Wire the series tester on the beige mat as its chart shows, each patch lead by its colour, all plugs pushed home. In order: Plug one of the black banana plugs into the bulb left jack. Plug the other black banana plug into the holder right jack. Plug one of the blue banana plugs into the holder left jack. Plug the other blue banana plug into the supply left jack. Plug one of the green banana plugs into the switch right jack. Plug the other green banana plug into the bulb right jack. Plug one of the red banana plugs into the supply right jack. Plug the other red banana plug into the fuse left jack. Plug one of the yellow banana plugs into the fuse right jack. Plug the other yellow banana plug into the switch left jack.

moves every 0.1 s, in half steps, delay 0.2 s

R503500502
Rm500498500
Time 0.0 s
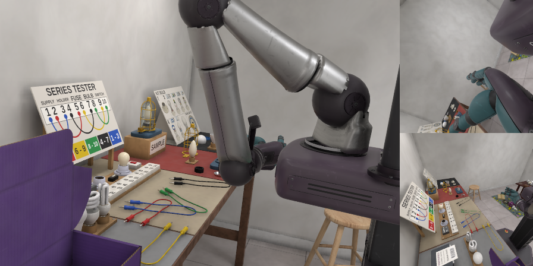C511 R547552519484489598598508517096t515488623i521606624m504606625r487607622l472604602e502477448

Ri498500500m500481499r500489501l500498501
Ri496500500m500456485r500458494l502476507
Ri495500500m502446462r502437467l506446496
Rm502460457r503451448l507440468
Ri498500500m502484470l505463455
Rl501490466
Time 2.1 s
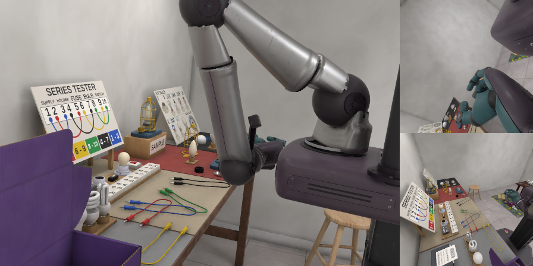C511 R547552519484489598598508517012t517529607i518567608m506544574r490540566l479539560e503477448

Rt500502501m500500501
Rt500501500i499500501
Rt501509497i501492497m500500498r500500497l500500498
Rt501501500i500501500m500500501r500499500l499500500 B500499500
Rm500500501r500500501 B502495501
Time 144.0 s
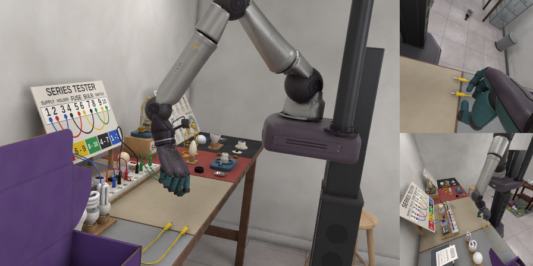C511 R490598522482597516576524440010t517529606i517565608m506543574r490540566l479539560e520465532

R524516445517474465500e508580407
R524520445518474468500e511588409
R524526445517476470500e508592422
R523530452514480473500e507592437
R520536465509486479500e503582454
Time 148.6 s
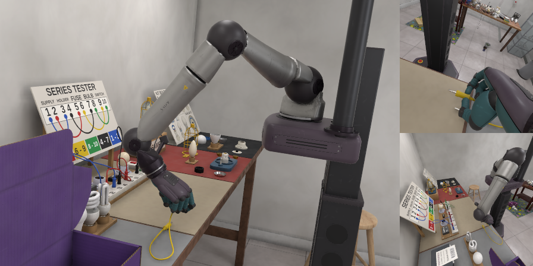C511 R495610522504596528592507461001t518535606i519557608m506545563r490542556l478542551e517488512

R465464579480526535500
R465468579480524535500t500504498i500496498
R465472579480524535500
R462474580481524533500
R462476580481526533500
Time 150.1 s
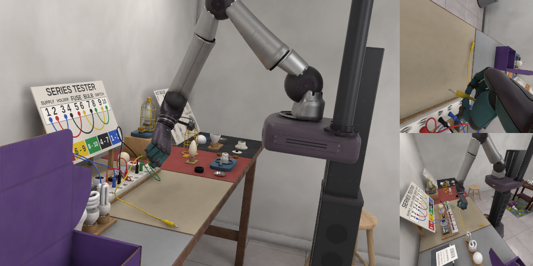C511 R466593572439579501535529411001t518535605i518557608m506545563r490543556l478542551e515463571

R473502553481526533500t501508497i502492496
R473504550480526535500t501509496i502491495
R474506546480526535500t502510495i502490495
R473508543480526535500t501509495i501491495
R473512543480524535500t501510494i501490494
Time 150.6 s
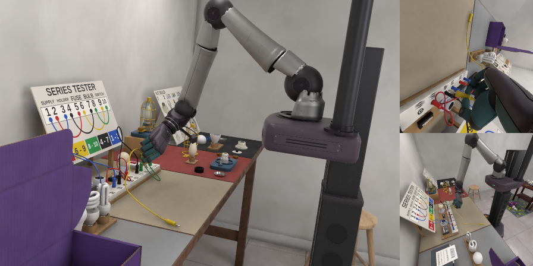C511 R458593584421562505510520403001t518535606i519557607m506545563r490543556l478542551e514469589

R473516543481524533500t501509495i501492495
R471526543483522530500t501510495i502491494
R468536541486518524500t501509496i502492495
R475544531492512517500t501507496i501493496
R483544518t501506497i501494497
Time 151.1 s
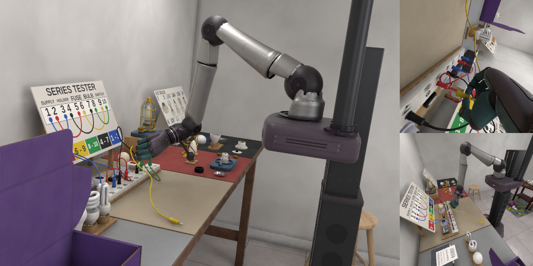C511 R451595594410542513488505401001t518535605i519556607m506545563r490543556l478542551e513483604

R495530506t501505498i501495498
R499514502t501504498i501496498
hold
hold
hold
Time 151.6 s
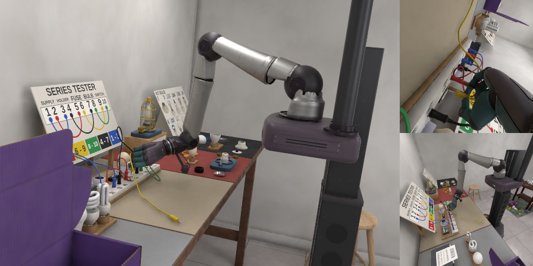C511 R447603598408536516483500401001t518535606i519557608m506545563r490543556l478542551e512495609

hold
R501500498
R498504499
R498506499
R500508500t500505498i501493497
R503510500
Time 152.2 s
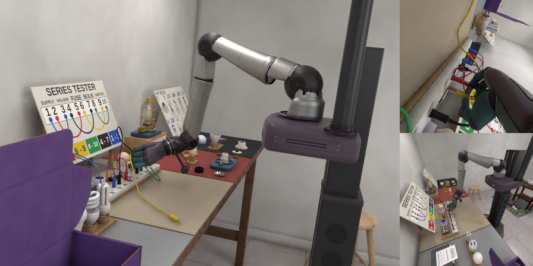C511 R447603598408536516483500401001t518535606i519557608m506545563r490543556l478542551e511495608

R503510500
R502508501
hold
hold
hold
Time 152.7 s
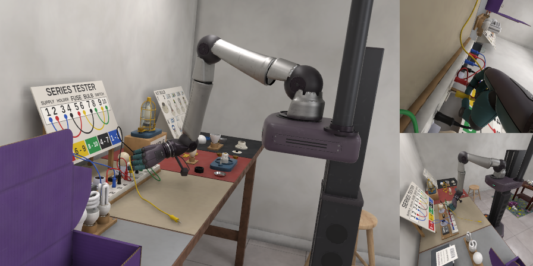C511 R447606598408536516483500401001t518534606i519556608m506545563r490543556l478542551e511497609

R503504502t500507497i501493496
R503510502
R505516504t501508497i502492496
R505516504t501509496i502491495
R505518504t502511495i502490494
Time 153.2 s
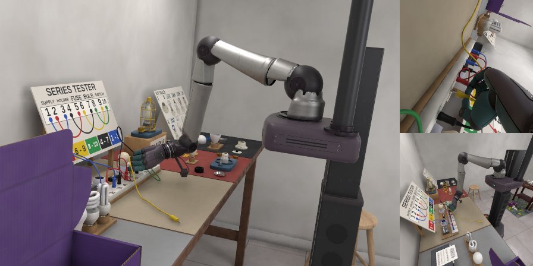C511 R447607598408536516483500401001t517535606i519556608m506545563r490543556l478542551e511498609

R503514502t502512494i502488493
R503514502t502514493i502486492
R503516502t502515492i503485491
R503516502t503516491i504483489
R505516504
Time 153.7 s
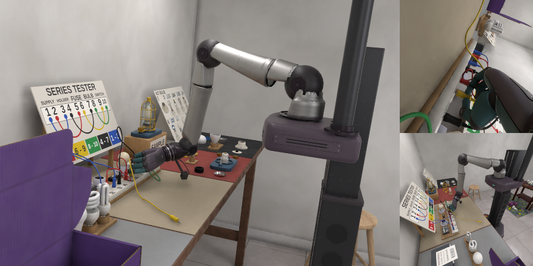C511 R447609599408535516483500401000t517536606i519556608m506545563r490543556l478542551e511501609

R505516504
R506510505i504483489
R504508501
R503508500
R501504498
R501500498
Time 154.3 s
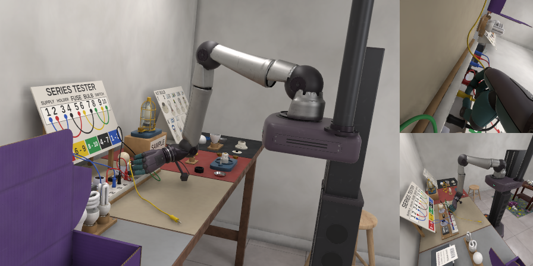C511 R447610599408535516483500401000t516536606i518556608m506545563r490543556l478542551e510502610

R500496500
R500492500
R500492500500500500500
hold
hold
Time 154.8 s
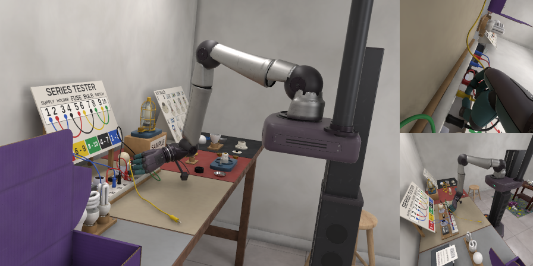C511 R447610599408536516483500401000t517536606i518556608m506545563r490543556l478542551e510501609

R501498498t502513493i503487492
R505498497t500504498i501495498
R519492492t500499500i500501500
R540484486498500499500
R560472473495504491500t500497501i500503500
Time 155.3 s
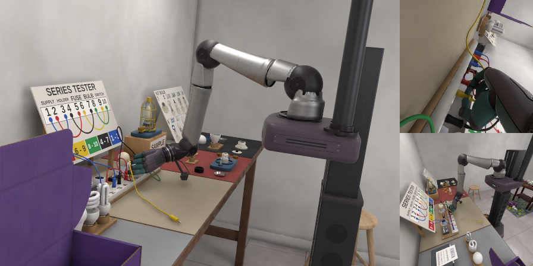C511 R447610599408536516483500401001t518535606i518556609m506545563r490543556l478542551e510501609

R572464458489506481500t500499499i500503499m500500501r500499501l500500501
R568460447484510472500t499489500i498514499m500499505r500498504l501498503
R560462441481512467500t500496500i499506500m500498507l500499503
R548466443479514463500t499492501i498509500m500498508r500499506l500498505
R541472446477516461500t500498500i500502500m500500506r500499505l500499503
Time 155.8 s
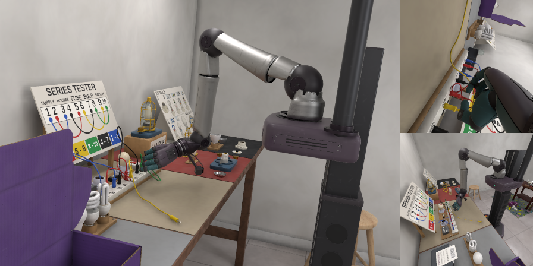C511 R460603591414547517478496402013t517527607i517566608m506544566r490541558l478541553e512491608

R535476446478516460500r500500504
R534478445478516460500t501505500i501495500m500501502r500500504l501499503
R532480444477514461500t500505498i501495498r500500502
R531482442477514461500t500504500i500497500r500500502
R528486443477516461500t500504498i501495498m500500499r500500499l500501500e519458479
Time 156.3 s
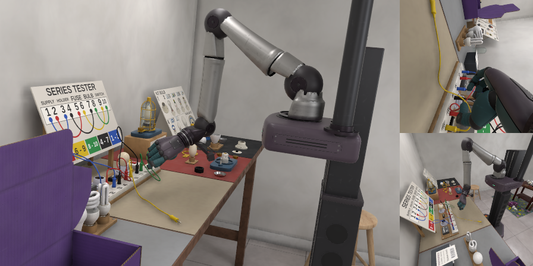C511 R469599579434573516464488407014t518527607i518566608m506544573r490541565l479539558e515476601

R526488442477516461500t500501501i500500501m500500501r500499500l500501501
R526490442477516461500t500502499i500496499m500500499r500500499l500501500
R523492442477514461500t500499501i499502501m500500501r500500501l500500501
R522496443478514460500
R522500443477514461500
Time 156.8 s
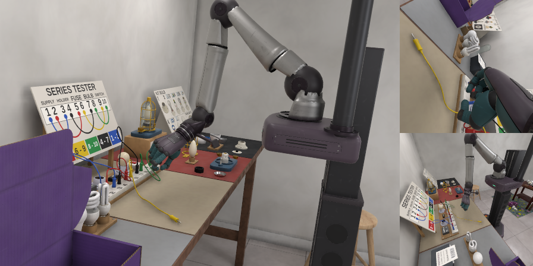C511 R476597565460591508450485415007t518531606i518562607m506544573r490540565l479540559e519467596

R521502445477516461500t500499500
R520506447477516461500
R517510450477516461500
R516512454477516461500
R516516454477516461500
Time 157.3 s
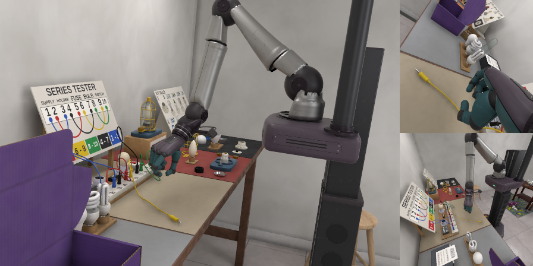C511 R482598553489599495437489423010t518530606i518565608m507544574r490540566l478539560e520465596

R516520454479514463500
R517528453480514464500
R517536457482512468500
R516542464486510476500
R514542473491506485500
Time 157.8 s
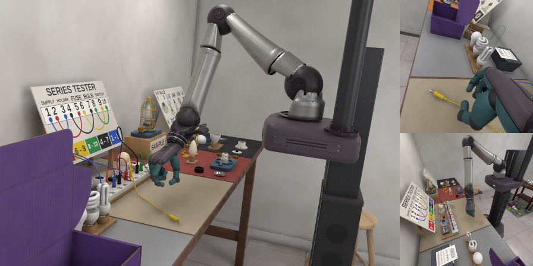C511 R486603542516596478426497432010t518530606i518565608m507544574r490540566l478539560e517472600

R510528485
hold
R503502500
hold
hold
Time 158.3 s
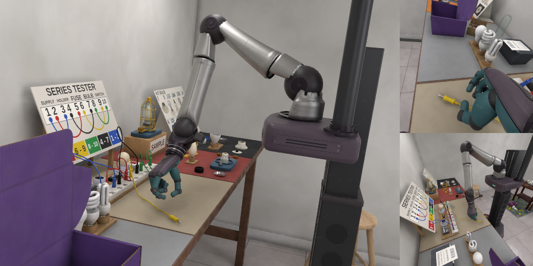C511 R488609537524593473424500435010t518530606i518565608m507544574r490540566l478539560e512481599

hold
R508510493
R514524486
R520540478500502500500
R523548475
R522550476
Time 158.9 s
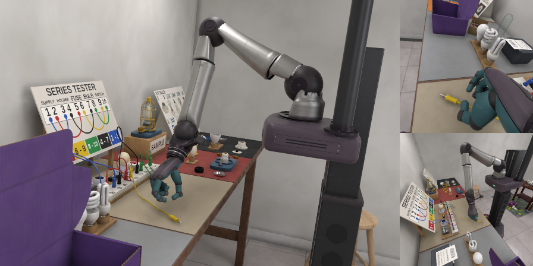C511 R489612535524593473424500435010t518530606i518565608m507544574r490540566l478539560e511483600

R517548482
R510540490
R507532495
R504518498
hold
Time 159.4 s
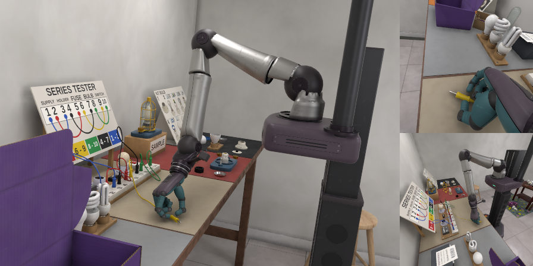C511 R492622531524593473423501436010t518530606i518565608m507544574r490540566l478539560e506493598

hold
Rt500505500i501495500
hold
hold
Ri500495500
hold
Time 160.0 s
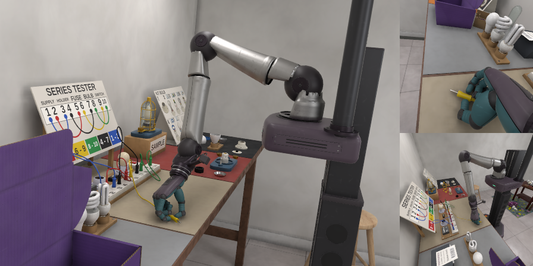C511 R493624531523593473423500436005t518532606i518561608m507544574r490540566l478539560e505495597

Ri499500500
Rt500502498i501497498m500500499r500500499l501500499
Rt501508496i502492496m500500497r500500497l501500497
Rt501511494i502489494
Rt501506497i501493497m500500497r500500497l501500497
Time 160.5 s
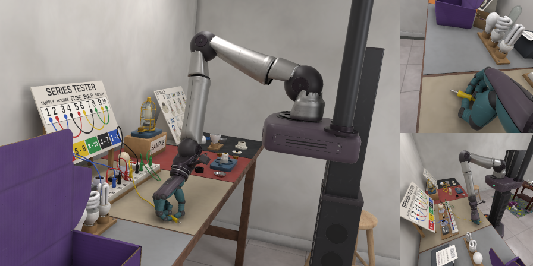C511 R493624531523593473423500436002t518534605i519558607m507544574r490540566l479539559e505495597

Rt500504499i500495499m500500497r500500497l501500497
Rm500500497r500500497
Rt500505498i501495498m500500497r500500497l500500498
Rt500507497i501493497m500500497r500500497l500500498
R502498501t501509495i502492495m500500497l500500498
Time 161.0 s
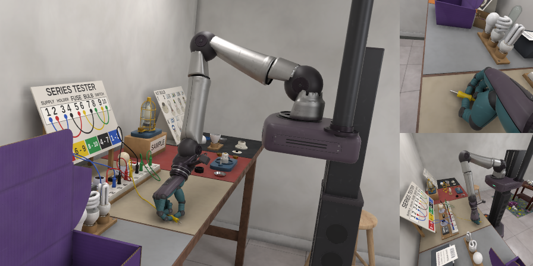C511 R493624531523593473423500436001t518535606i519557607m507544569r491540561l479539555e505495597

R501482506t501510495i502490495m500500497r500501498l500501498
R499464514t501509496i501492496m500500497
R492444532502500504500t501505498i501495498r499501498l500501499
R489434552505498509500i501496498m500501498r499501499l500501499
R481430575512496517500
